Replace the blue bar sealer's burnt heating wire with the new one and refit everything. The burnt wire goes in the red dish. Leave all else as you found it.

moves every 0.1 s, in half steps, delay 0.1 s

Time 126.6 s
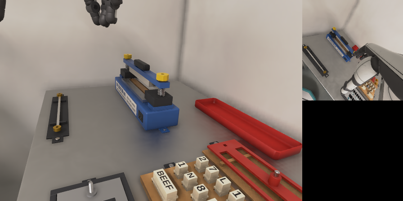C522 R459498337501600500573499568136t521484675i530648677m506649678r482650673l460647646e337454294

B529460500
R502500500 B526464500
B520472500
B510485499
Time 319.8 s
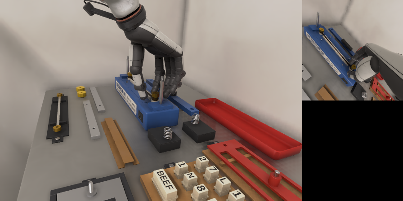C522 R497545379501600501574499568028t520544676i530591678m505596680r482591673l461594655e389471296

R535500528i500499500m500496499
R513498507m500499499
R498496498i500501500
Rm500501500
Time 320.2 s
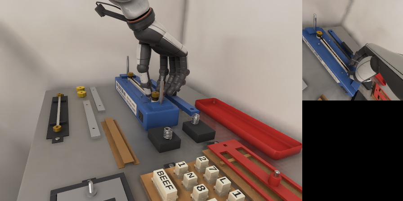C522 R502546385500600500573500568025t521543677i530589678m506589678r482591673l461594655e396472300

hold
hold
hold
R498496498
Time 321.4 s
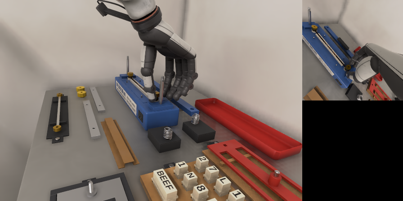C522 R505545374500600501573500568028t522541677i530590678m506590678r482591673l461594655e395472298

R435498550t499501500i500497499
R477502564i500489498
R529502549m501492498
R560500500i500499500m500496499
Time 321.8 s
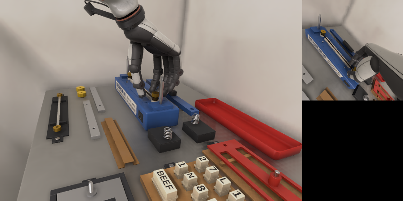C522 R498545382501600500574500568027t521543677i530590678m506592678r482591673l461594655e391471297

R553500457i500501500
R515498433
R478496439t492509498
R440496494
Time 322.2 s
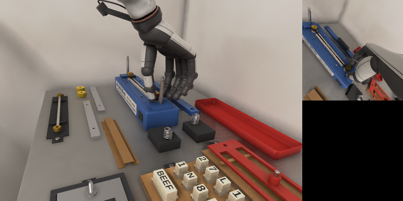C522 R505545374500600500573500568027t521541677i530590678m506590678r482591673l461594655e395472299

R435498548t500501500
R477502564i500489498m500501500
R529504549t501499500m502492497
R560502502i500499500m501496499
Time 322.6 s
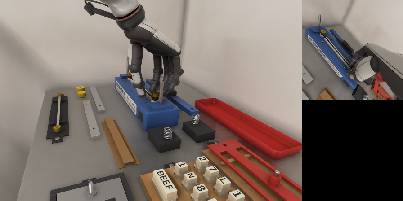C522 R499545382501600500574500568026t521543677i530590678m505592678r482591673l461594655e391471297

R551500455i500501500m500499500
R515496431
R478496439t492508498
R442498496t497504499
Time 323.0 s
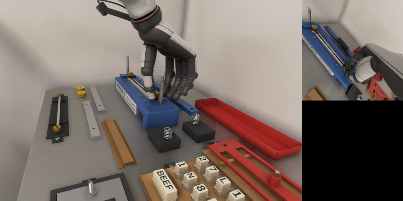C522 R505545374500600500573500568027t522541677i530590678m506590678r482591673l461594655e395472298

R435498550t499501500
R475502564i500489498
R529502547t501500500i500496499
R560500502m500496498
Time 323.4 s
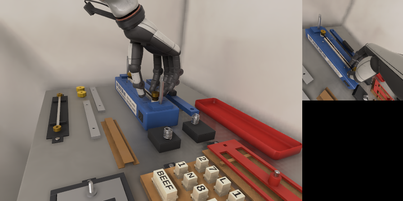C522 R498545382501600500574500568026t521543677i530589678m506591678r482591673l461594655e391471297

R553500455i500501500m500499499
R515498433t495502500m500500501
R478498439t492508499m500501501
R440498496t497504499
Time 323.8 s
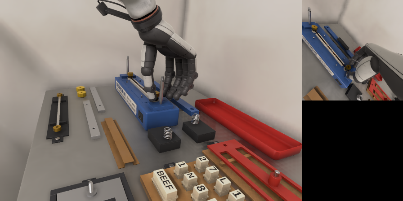C522 R505545374500600500573500568027t522541677i530590678m506590678r482591673l461594655e395472299

R435498548t499501500
R475502566i500489498
R529502549t501499500m501492497
R560500502i500499500m501495498
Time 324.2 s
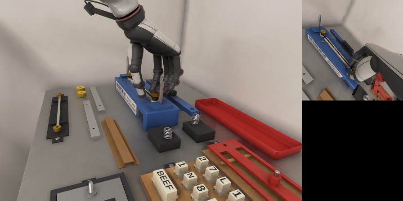C522 R499545382501600500574500568027t521543677i530590678m505592679r482591673l461594655e391471297

R553498455m500499500
R515496433t495503499i500501500
R476496441t492509498
R440498494t497505499
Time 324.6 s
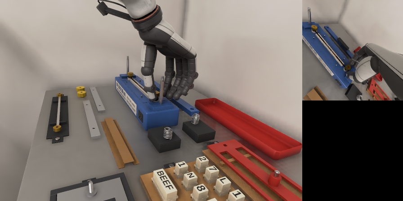C522 R505545374500600500573500568027t522541677i530590678m505590678r482591673l461594655e395472299

R435500548t500501500i500497500
R477502564i500489499
R529502551i500495499
R560500500i500499499m501496498
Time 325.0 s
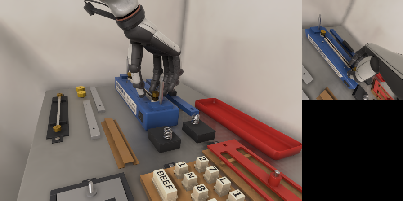C522 R498545382501600500573500568026t521543676i530590678m505591679r482591673l461594655e391471297

R554500459i500501500m500499499
R521496452
R493496467m500501501
R472496495t497506499
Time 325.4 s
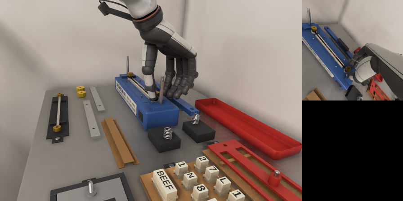C522 R506545376500600500573500568028t522541677i530590678m505589677r482591673l461594655e396472299

R471498511t499501500
R481498512
Rt501499500
R500498498
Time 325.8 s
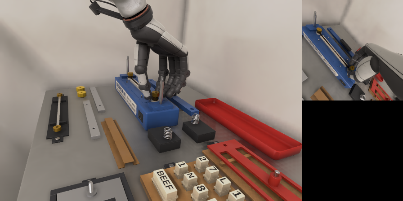C522 R501545378500600500573500568026t520543677i530590678m506590678r482591673l461594655e392471297

hold
hold
hold
hold
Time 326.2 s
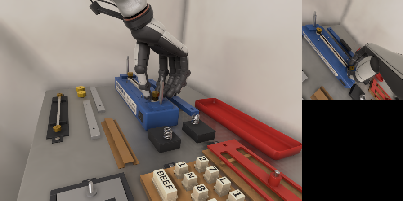C522 R501545378500600500573500568026t521543676i530590678m506590678r482591673l461594655e392471297

Rt500505500i500494500m500494500r500494500l500494500
hold
Ri500494499m500494499r500494500l500494500
Rt500504500i500494499m500494499r500494500l500494500
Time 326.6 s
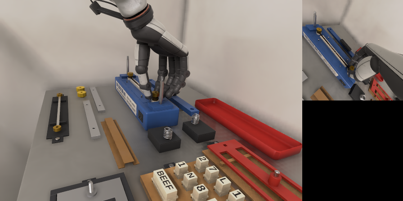C522 R501545378500600500573500568017t521547676i530585678m506586678r482586673l461588655e392471297

Rt500504500i500495500m500499499r500494500l500494500
Rt500501500i499500500
Rt501506498i500498499m500498499
Rt501509497i500497498m500496499
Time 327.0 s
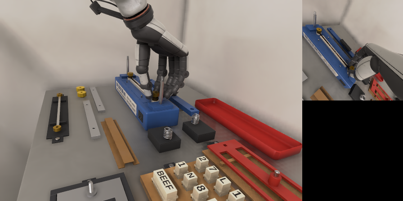C522 R501545378500600500573500568015t521548677i530583678m506585678r482579673l460582655e393471297

R498498498500494500500
R498498498500484500500i499495499m500495499r500499500l500499500
R500498498500476500500t500508498i499494498
R500500498500474500500t500509498i499493498m501494498
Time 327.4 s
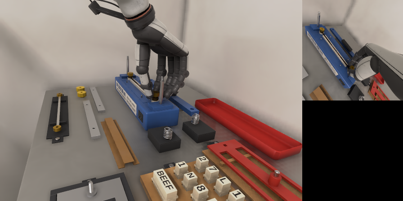C522 R501545377500600500568500574013t522550676i530583678m505584679r482579673l460581655e393471298

R500500498502474500500t500511497i500493498
R498498496502474502500t501512496
R498498496500480502500
R500496498
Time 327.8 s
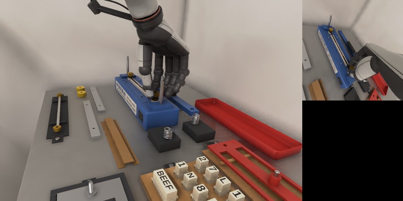C522 R501545377500600500552500586012t522550676i530583678m506584679r482578673l461581655e396472299

R500494498
R498492498t500509498
R498488498t500507498i499495498
R498482498
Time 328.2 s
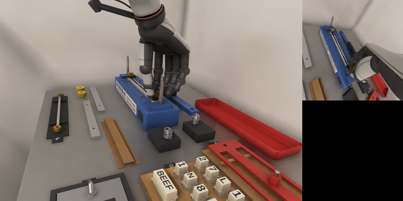C522 R501544377500600500550500587012t522550676i530583678m506584679r482578673l461581655e397472299

R498480498m500495498
R500480500i500496499
R500484500
hold
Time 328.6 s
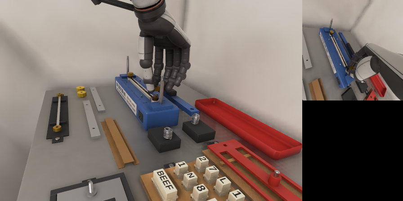C522 R501540377500600500550500586013t521549676i530582678m506584679r482578673l461581655e397472299

R498496498
hold
hold
hold
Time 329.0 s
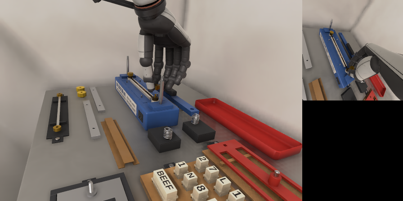C522 R501539377500600500550500586013t521549676i530582678m506584679r482578673l461581655e397472299

hold
hold
R495498512500508500500
R491498527500516500500
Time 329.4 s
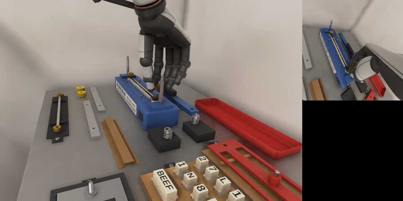C522 R501539377500600500551500586013t521549676i530582678m506584679r482578673l461581655e397472299

R486498543500522498500t500509498
R481500550500528498500t500510497i499495498
R475500550500534500500t500512497i499494498m500495497
R468498537500534500500
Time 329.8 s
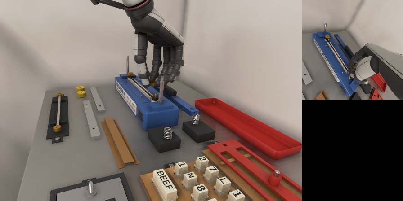C522 R498539387499600500566501575012t521549676i530582678m506584679r482578673l461581655e395472300

R447498509500534498500m501494497
R426498478500534498500m501494498
R418500459500532498500
R422504452500530500500
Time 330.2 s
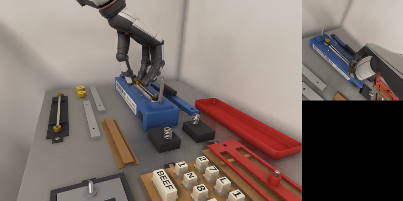C522 R485540387500600500583500555012t521550676i530582678m506584678r482578673l461581655e387471295

R444514436500524502500
R470524419498516502500
R493532407498508502500
R508534406
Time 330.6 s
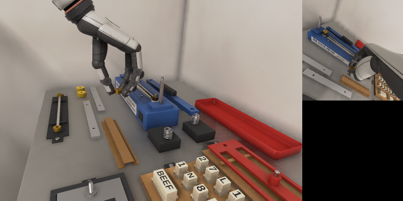C522 R475543373501600501591499541012t521550676i530582678m506584678r482578673l461581655e375472282

R513538409
R514542417
R510550441
R505552470
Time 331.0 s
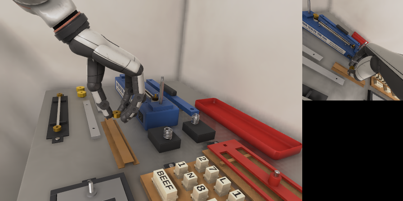C522 R478552354500600501591500541012t521550676i530582678m506584678r482578673l461581655e365474279

R501544488
R498530496
R498514500
R500504500t501507498i500496499m500495498
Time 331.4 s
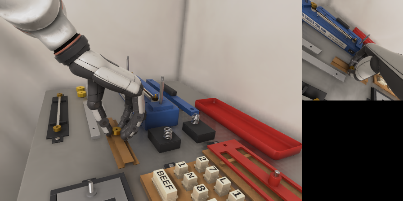C522 R478561352500600500591500541012t521549676i530582678m506584678r482578673l461581655e364474280

hold
Rt501509497i500495498
Rt500508498i500496499m500496499
Rt500503500i500499500m500499500
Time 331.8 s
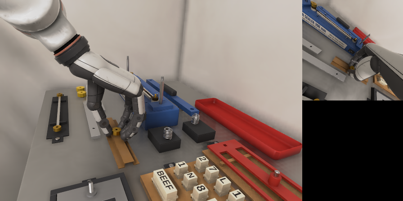C522 R478561352500600500591500541012t521549676i530582678m505584678r482578673l461581655e364474280

Rt500499500i500501500m500501500r500501500l500501500
Rt500499500i500502500m500502500r500502500l500502500
Rt500498500i500502500m500502500r500503500l500503500
Rt500498500i500503500m500503500r500503500l500503500
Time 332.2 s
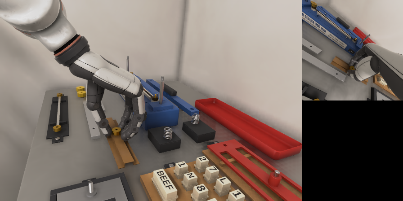C522 R478561352500600500591500541016t521547677i530584678m505586679r482579673l461582655e364474280

Rt500495500i500506500m500505500r500507500l500507500
Rt500495500i500506500m500505500r500511500l500511500
hold
hold
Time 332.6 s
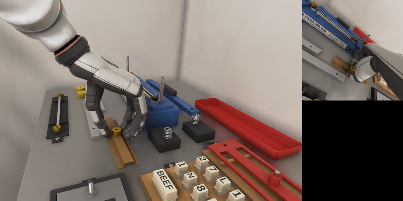C522 R478561352500600500591500541027t521542677i530590678m505591679r482589673l461592655e364474280

R500496500
R500478500m501500499
R500456504
R495444526500502500500
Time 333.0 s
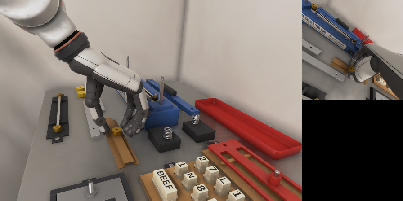C522 R478558352500600500591500541028t521542677i530591678m506591678r482592673l461595655e364474280

R489444551
R483450573
R481460587
R481464593
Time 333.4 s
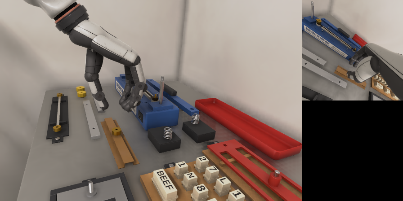C522 R475546364500600500592500540028t521541677i530591678m506591678r482592673l461595655e368474279

R483466591500502502500
R493474592
R502484597502500500500
R510492596
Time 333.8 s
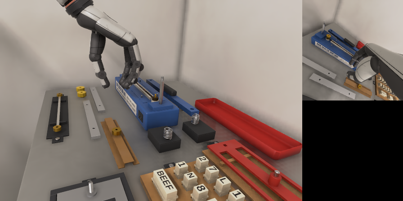C522 R473540385500600499592501539028t521541677i530591678m506591678r482592673l461595655e379471285

R517494594
R521498595
R521498595
R519498594
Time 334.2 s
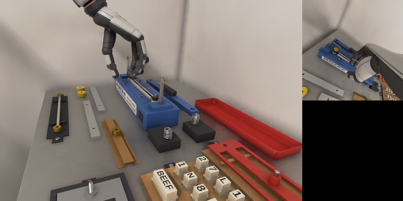C522 R476539406500600499592501539028t521541677i530591678m506591678r482592673l461595655e390471301

R519498592
R519510586
R515520570
R510528541
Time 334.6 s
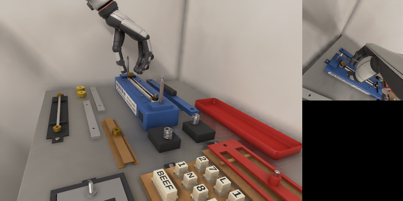C522 R480541426499600499592501539028t521541677i530591678m506591678r482592673l461595655e399475318

R503530510
R500518496
hold
hold
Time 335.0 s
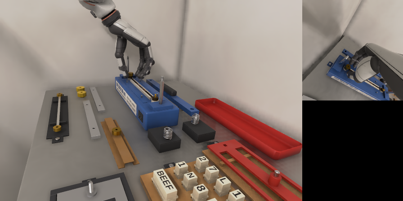C522 R481546430500600500592500539028t521541677i530591678m506591678r482592673l461595655e402477322

hold
hold
hold
hold
